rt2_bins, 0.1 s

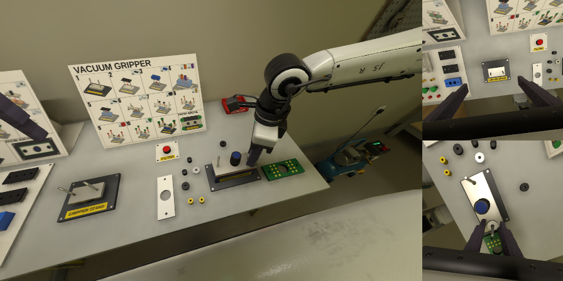R 346 -203 905, 0 0 -100, 85 -52 0, 35. L 401 331 1083, 0 0 -100, 0 -100 0, 128. Base. Head -14 51. Camera 144 -19 1286, 61 -15 -78, -24 -97 0

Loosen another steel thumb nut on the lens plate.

0 128 128 128 128 127 85 186 128 128 128 128 128 128 0 128 128 128 128 128
